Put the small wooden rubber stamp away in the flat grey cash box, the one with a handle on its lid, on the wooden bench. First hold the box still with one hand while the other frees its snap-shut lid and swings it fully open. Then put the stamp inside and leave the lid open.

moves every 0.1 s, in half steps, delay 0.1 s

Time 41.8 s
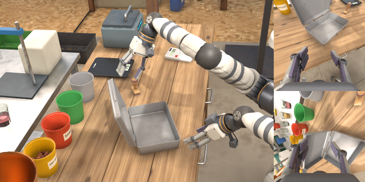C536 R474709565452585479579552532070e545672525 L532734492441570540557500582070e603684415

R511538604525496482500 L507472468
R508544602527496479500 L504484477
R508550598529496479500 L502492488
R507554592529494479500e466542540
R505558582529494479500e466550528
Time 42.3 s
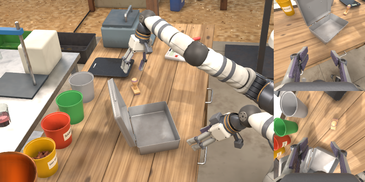C536 R476719590469595498584529545070e537677539 L533728486442571540557500582070e608683409

R504560572529494479500
R500554551527496481500
R501544530524496486500
R500532514516498489500 L500500500
R501522506511498492500
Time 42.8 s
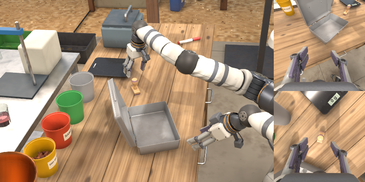C536 R477733605484597518585504553070e529688544 L533728486442571540557500582070e608683409

R498512502
hold
hold
hold
R496518503
R495536507502500500491
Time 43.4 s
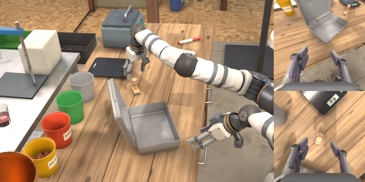C536 R477735605486597521584500554070e528691542 L533728486442571540557500582070e608683409

R493546509
R493544509500500500484
R495540507e490524504
R495534507500500502480
R495524505
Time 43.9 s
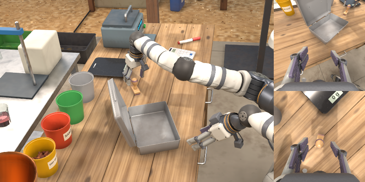C536 R476745607487597522584500554064e526696543 L533728486442571540557500582070e608683409

R496516503500500500500
R500506502
R500502500
hold
R500500500500500500478
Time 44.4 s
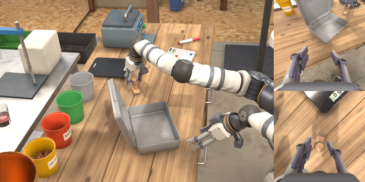C536 R475749608486597522584500553050e526698543 L533728486442571540557500582070e608683409

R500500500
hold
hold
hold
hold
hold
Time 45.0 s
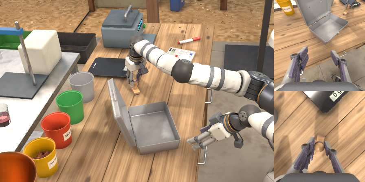C536 R475749608486597522585500553030e526698543 L533728486442571540557500582070e608683409

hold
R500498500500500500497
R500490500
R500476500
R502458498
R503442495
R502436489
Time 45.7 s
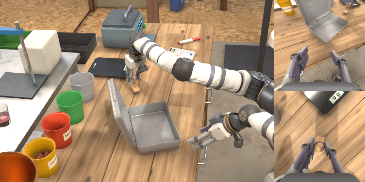C536 R475744608486597522584500553030e526695544 L533728486442571540557500582070e608683409

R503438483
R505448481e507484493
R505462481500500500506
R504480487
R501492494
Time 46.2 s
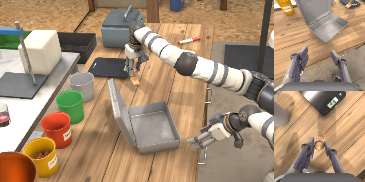C536 R476730604486597522584500554032e529690543 L533728486442571540557500582070e608683409

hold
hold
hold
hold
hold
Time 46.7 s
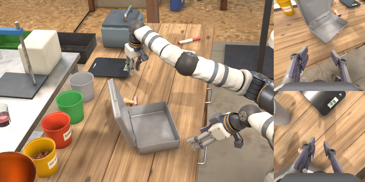C536 R476729603486597522584500554027e529689542 L533728486442571540557500582070e608683409

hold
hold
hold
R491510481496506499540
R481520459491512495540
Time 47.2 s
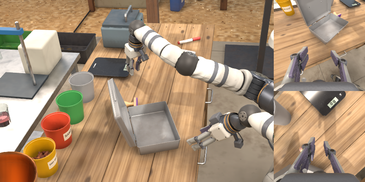C536 R476729603486597522584500554027e529689542 L533728486442571540557500582070e608683409

R470532438485518492540
R466542429478522491540
R470546430476526492540
R478546437474528492536
R484538450476524492500
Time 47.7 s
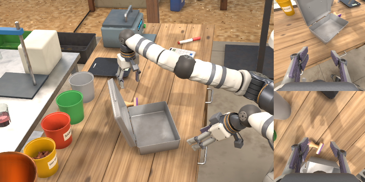C536 R470737588495599510592500539067e527694545 L533728486442571540557500582070e608683409

R490532465481520493500
R496526478487512496500
R499522484492506499500
R498512490
hold
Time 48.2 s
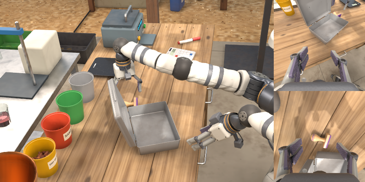C536 R467745579501600497597500525101e525699549 L533728486442571540557500582070e608683409

hold
hold
hold
R503518504500502500500
R503536506
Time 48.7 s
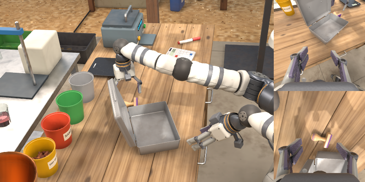C536 R467746579501600496597500525101e525699549 L533728486442571540557500582070e608683409

R503546504500504500500e493522481
R502544502e491524483
R502538502
R500532502
R500524500
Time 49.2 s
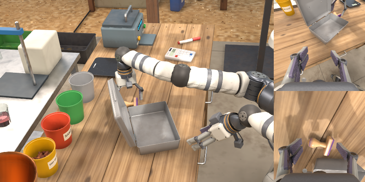C536 R468757580501600496597500523101e524703545 L533728486442571540557500582070e608683409

R500516500
R500508500500502500500
hold
R500500500
R500500500500500500469
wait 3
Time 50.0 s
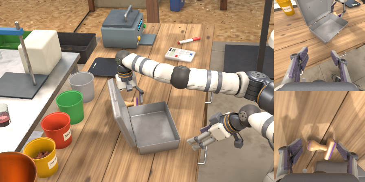C536 R468760580501600496598500522101e523705544 L533728486442571540557500582070e608683409

hold
hold
hold
hold
R500498500
R500488500500500500490
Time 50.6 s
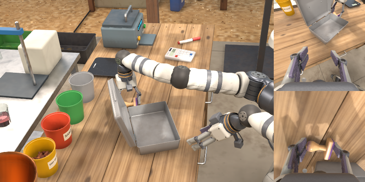C536 R468760580501600496598500522077e523705544 L533728486442571540557500582070e608683409

R502476500
R506456499
R510442500
R519436503
R525440504
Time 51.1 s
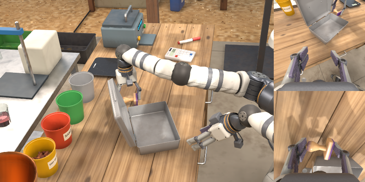C536 R469752580500600496598500522077e525700545 L533728486442571540557500582070e608683409

R529452505e510476484
R529466505
R519484503
hold
hold
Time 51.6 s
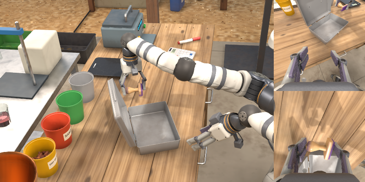C536 R475741581500600496598501522077e527694542 L533728486442571540557500582070e608683409

hold
hold
R516498485500492500500
R533494466500482500500
R547490442502474500500
